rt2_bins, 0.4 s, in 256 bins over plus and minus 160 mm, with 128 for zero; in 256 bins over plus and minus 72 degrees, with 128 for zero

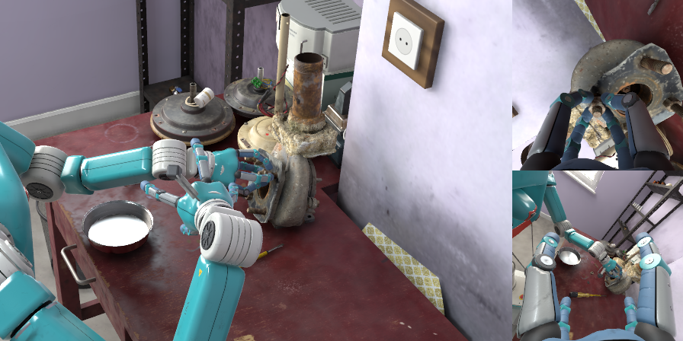R 371 -269 377, 16 94 -29, 96 -23 -19, 126, tips 0 -73 123, 72 0 123, 0 72 123, -72 0 123. L 661 -27 141, 92 -23 -31, -37 -24 -90, 18, tips 0 15 123, 17 0 123, 0 -16 123, -15 0 122. Camera -99 -1242 1227, 41 68 -60, 87 -49 5

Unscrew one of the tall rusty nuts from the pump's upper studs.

0 128 128 128 128 128 128 0 128 128 128 128 128 128 128 128 128 128 128 128 127 129 129 190 119 105 189 128 136 129 135 128 127 128 120 128 122 128 128
